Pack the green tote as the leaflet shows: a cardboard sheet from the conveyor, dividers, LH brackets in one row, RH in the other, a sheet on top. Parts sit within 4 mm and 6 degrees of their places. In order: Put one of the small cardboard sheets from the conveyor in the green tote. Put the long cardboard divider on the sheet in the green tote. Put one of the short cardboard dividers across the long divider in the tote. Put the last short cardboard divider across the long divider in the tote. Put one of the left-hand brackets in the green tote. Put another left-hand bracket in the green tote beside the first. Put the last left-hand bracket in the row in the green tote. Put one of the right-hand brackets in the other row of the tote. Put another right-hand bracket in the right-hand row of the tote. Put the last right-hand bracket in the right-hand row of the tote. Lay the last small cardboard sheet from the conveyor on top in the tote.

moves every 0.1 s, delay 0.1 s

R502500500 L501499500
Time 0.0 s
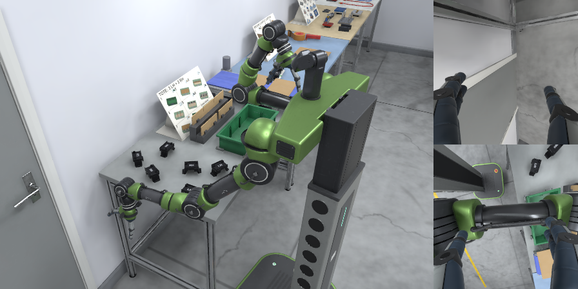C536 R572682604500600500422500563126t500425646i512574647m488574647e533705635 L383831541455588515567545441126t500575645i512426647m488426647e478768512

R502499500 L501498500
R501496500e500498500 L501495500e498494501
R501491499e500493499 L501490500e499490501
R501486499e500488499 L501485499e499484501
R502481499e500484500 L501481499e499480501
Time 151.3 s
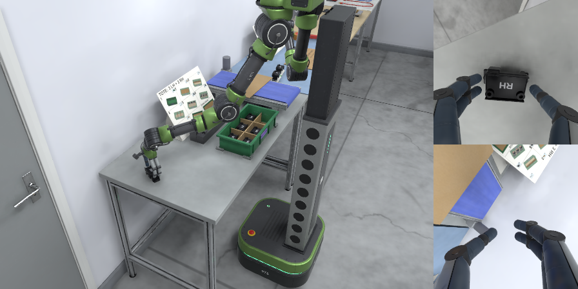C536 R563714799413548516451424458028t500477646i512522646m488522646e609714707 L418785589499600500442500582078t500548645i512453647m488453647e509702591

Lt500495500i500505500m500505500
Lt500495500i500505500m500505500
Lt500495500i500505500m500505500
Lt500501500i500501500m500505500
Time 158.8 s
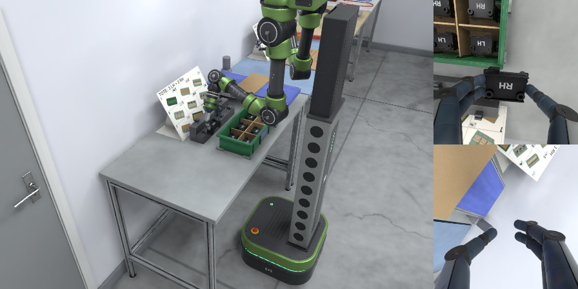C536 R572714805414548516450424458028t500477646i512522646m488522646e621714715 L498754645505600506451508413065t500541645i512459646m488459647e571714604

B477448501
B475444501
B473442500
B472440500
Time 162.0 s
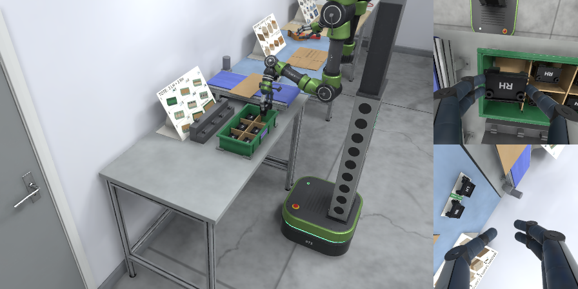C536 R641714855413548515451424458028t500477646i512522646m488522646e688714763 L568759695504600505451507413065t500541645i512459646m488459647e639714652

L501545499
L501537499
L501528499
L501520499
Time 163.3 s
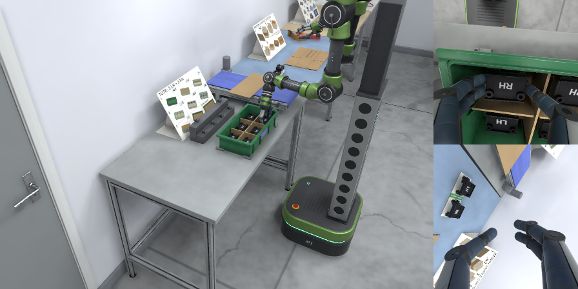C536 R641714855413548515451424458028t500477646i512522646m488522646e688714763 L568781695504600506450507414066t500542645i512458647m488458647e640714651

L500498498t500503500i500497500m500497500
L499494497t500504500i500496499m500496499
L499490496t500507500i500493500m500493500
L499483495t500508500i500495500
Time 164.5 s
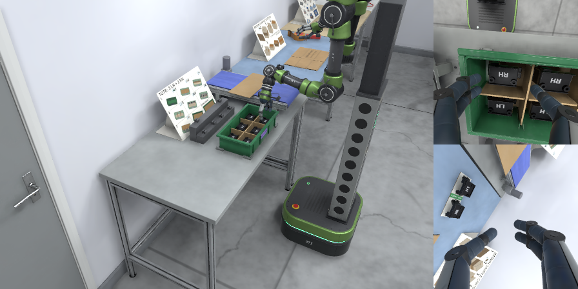C536 R641714855413548515451424458028t500477646i512522646m488522646e688714763 L567770693504600506450507414081t500550645i512451647m488451647e641714651

hold
R491502495498499499500t500502500i500499500m500499500 L500489497
R480505491495497498500t500506498i500496499m500496499 L499477494500498501500
R462506485491494497500t500502500i500499500m500499500 L494460485501495503500
R449505480488492497500t500499500 L489449475501492505500
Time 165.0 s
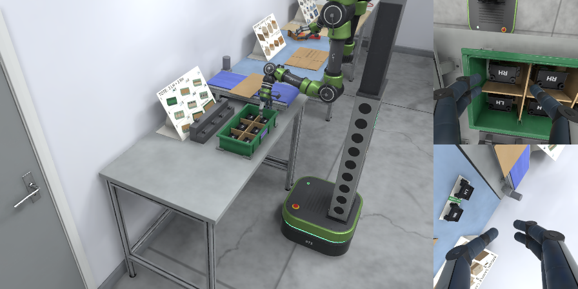C536 R637715854414549512451423460023t500480645i512520646m488520646e688714764 L567766692504600506451507413081t500550645i512451647m488451647e641714651

R438503476486491496500 L485441466501489507500
R433503474485490496500 L482439460502486508500
R433512474485489496500 L480441454503484510500
R437524475485490496500 L477445449503483511500
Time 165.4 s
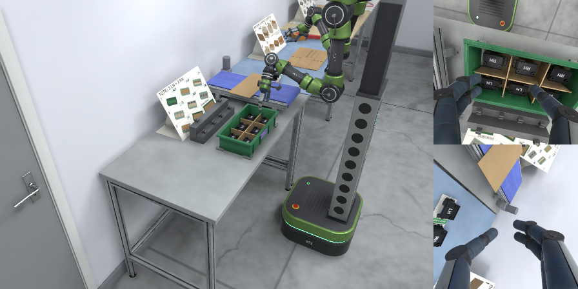C536 R613718845416554492451419469026t500478645i512521646m488521646e681712772 L560744679493599509465506407081t500550646i512451647m488451647e643714651

R445539478487491497500 L475453443504481511500
R453551480489493497500 L473461438505480512500
R460559484491494498500 L471472434506478513500
R467563486492495499500 L470482431507478514500
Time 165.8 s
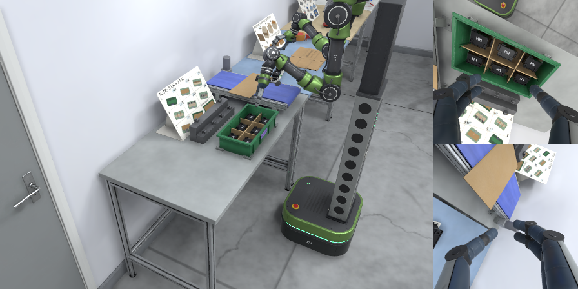C536 R597731839419554478451417475026t500478645i512521646m488521646e676710775 L551731662479597512483508402081t500550646i512451647m488451647e641714654

R474559489494496499500 L468490429509477514500
R480552491495497499500 L468496428510477514500
R486540493497498499500 L467499428511478514500
R491528496498499500500 L468500430511479513500
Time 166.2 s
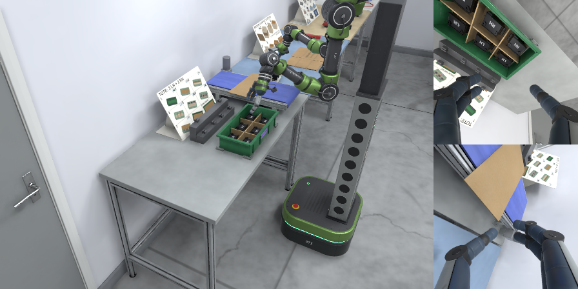C536 R587752835421553468451415479026t500478645i512521646m488521646e672709778 L538727636459590515510521403081t500550646i512451647m488451647e635714656

R495516497 L472498436511481512500
L476496445510483511500
L482495458508487508500
L488495471506491506500
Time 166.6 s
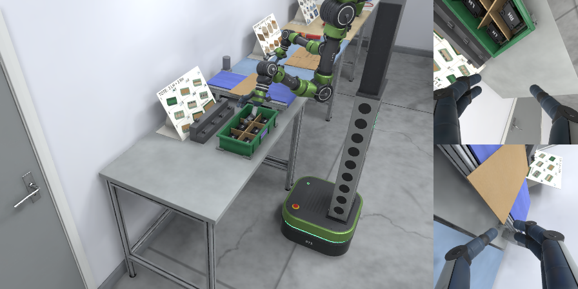C536 R586756834421553468451415480026t500478645i512521646m488521646e671709778 L529726617445582517525535410081t500550646i512451647m488451647e626714652

L493496483
hold
hold
hold
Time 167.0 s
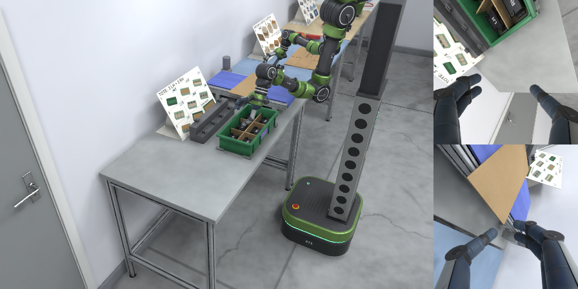C536 R586756834421553468451415480026t500478645i512521646m488521646e671709778 L527725613442580517528538412081t500550646i512451647m488451647e624714651

hold
hold
hold
R502499500 L502499500
L502499501
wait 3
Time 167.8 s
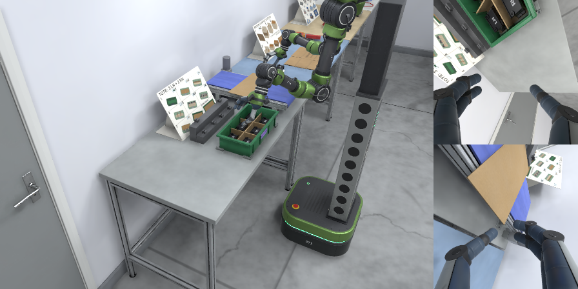C536 R586756835421553468451415480026t500478645i512521646m488521646e671709778 L527725613442580517528538412081t500550646i512451647m488451647e624714651

hold
R499506499499500503500
R497514497497500507500
R495526495495500512500
R493533493493500516500
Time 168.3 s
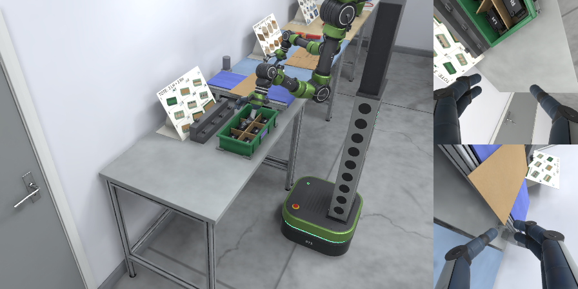C536 R585759834419548467455412481026t500478645i512521646m488521646e671709778 L527725613442580517528538412081t500550646i512451647m488451647e624714651

R491535491493500517500
R489532488493500515500
R485522484496500510500
R482513480498500506500 L501500499
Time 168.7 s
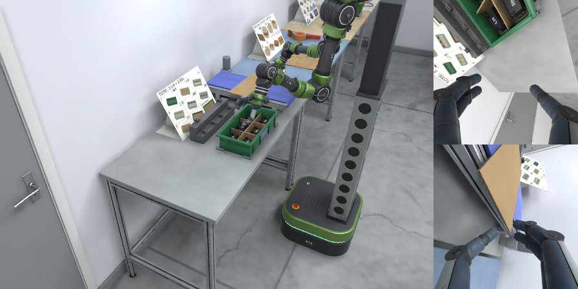C536 R580771830412528463474404489026t500478645i512521646m488521646e670707781 L527725613442580517528538412081t500550646i512451647m488451647e624714651

R483505479
R486501482
R491499488
hold
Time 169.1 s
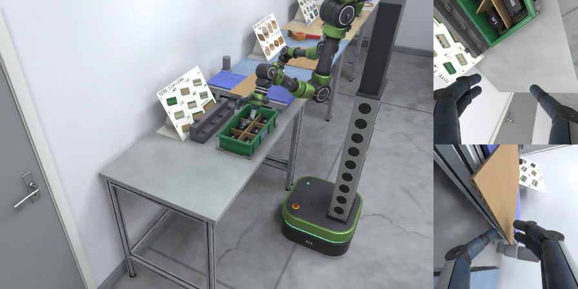C536 R575772824411526463476404490026t500478645i512521646m488521646e669708779 L527725613442580517528538412081t500550646i512451647m488451647e624714651

hold
hold
hold
hold
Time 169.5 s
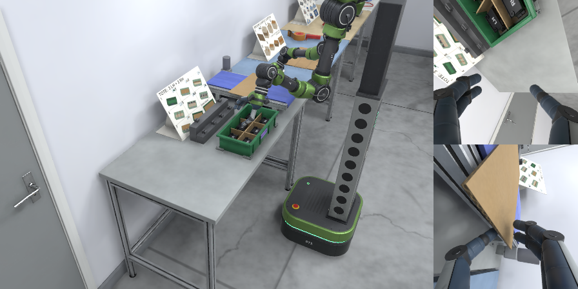C536 R574772824411526463476404490026t500478645i512521646m488521646e669708779 L527725613442580517528538412081t500550646i512451647m488451647e624714651

Rt500504500i500496500m500496500
hold
Rt500504500i500495500m500496500
Rt500504500i500495500m500496500
Rt500504500i500495500m500496500
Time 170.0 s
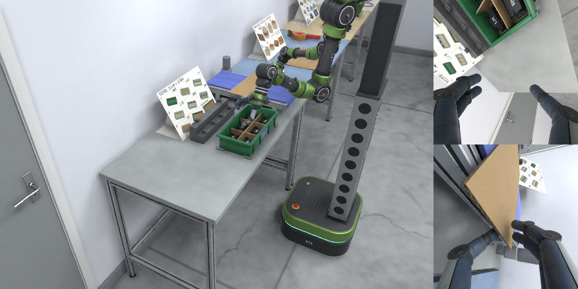C536 R574772824411526463476404490019t500481645i512517646m488517646e669708779 L527725613442580517528538412081t500550646i512451647m488451647e624714651

Rt500504500i500495500m500496500
Rt500504500i500495500m500496500
Rt500504500i500495500m500496500
Rt500504500i500495500m500496500
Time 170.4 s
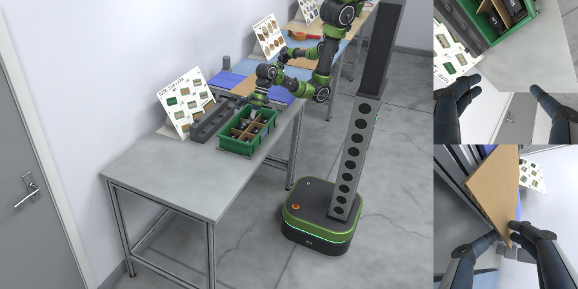C536 R574772824411526463476404490008t500487645i512511647m488513646e669708779 L527725613442580517528538412081t500550646i512451647m488451647e624714651

Rt500504500i500495500m500496500
Rt500504500i500500499m500496500
Rt500499500i500501499m500495500
Rt500505498i500494498m500497499
